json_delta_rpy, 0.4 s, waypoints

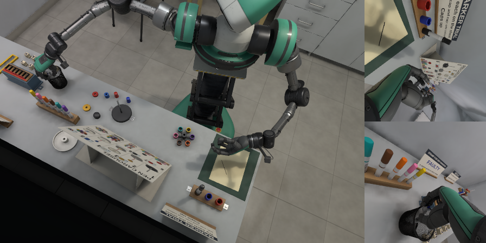R 252 -841 113, -12 -15 -98, 66 -75 3, 16, tips 15 31 124, 24 62 125, 6 63 125, -10 40 66, -21 39 60. L 487 14 196, 2 -92 39, -36 35 86, 32, tips 15 -23 124, 24 -70 126, 7 -70 125, -10 -40 66, -21 -39 59. Base. Camera 848 -139 1072, -44 -1 -90, -16 98 7

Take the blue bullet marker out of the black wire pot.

{"right": {"position": {"x": 0.0, "y": 0.0, "z": 0.2}, "grip": 0.14, "thumb": {"thumb_x": 0.1, "thumb_y": 2.1, "thumb_z": -0.1}, "index": {"index_x": 0.0, "index_y": -2.1, "index_z": 0.0}, "middle": {"middle_x": 0.0, "middle_y": -2.3, "middle_z": -0.1}, "ring": {"ring_x": 0.0, "ring_y": 0.1, "ring_z": -0.8}, "little": {"little_x": -0.4, "little_y": 0.0, "little_z": -0.3}}, "left": {"position": {"x": 0.1, "y": 0.0, "z": -0.1}, "grip": 0.34, "thumb": {"thumb_x": 0.3, "thumb_y": -0.6, "thumb_z": 0.0}, "middle": {"middle_x": 0.0, "middle_y": -0.1, "middle_z": 0.0}, "ring": {"ring_x": 0.0, "ring_y": 0.4, "ring_z": -0.5}, "little": {"little_x": 0.2, "little_y": -0.1, "little_z": 0.0}}, "base": {"forward": 0.0, "left": 0.1, "turn_left": 0.0}}
